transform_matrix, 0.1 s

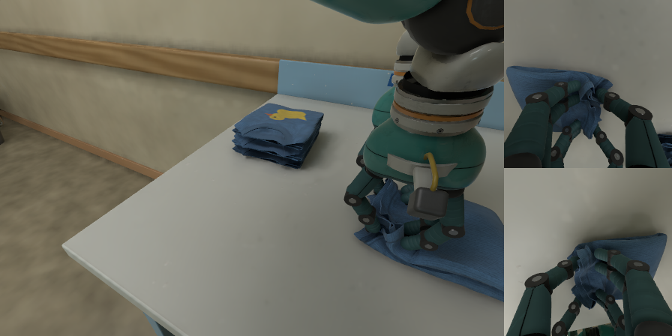R 502 -121 830, -14 -11 -98, -25 -96 14, 19, tips 0 -19 146, 12 17 147, -12 17 147. L 417 -99 831, 8 -14 -99, 25 96 -12, 22, tips 0 21 146, 12 -18 147, -12 -19 147. Base. Head 14 35. Camera 193 22 1054, 79 20 -58, 25 -97 0
right matrix: 0.959 -0.247 -0.138 0.502 -0.263 -0.958 -0.110 -0.121 -0.105 0.142 -0.984 0.830; gripper: 0.019; thumb: 0.000 -0.019 0.146; index: 0.012 0.017 0.147; middle: -0.012 0.017 0.147
left matrix: -0.966 0.247 0.081 0.417 0.234 0.962 -0.143 -0.099 -0.113 -0.119 -0.986 0.831; gripper: 0.022; thumb: 0.000 0.021 0.146; index: 0.012 -0.018 0.147; middle: -0.012 -0.019 0.147
base: 0.000 0.000 0.000
head: 0.251 0.619

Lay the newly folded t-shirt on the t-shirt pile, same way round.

right matrix: 0.959 -0.248 -0.138 0.503 -0.263 -0.958 -0.110 -0.118 -0.105 0.142 -0.984 0.830; gripper: 0.026; thumb: 0.000 -0.023 0.145; index: 0.012 0.021 0.146; middle: -0.012 0.021 0.147
left matrix: -0.966 0.246 0.081 0.418 0.233 0.962 -0.142 -0.096 -0.113 -0.119 -0.986 0.831; gripper: 0.027; thumb: 0.000 0.023 0.145; index: 0.012 -0.022 0.147; middle: -0.012 -0.021 0.147
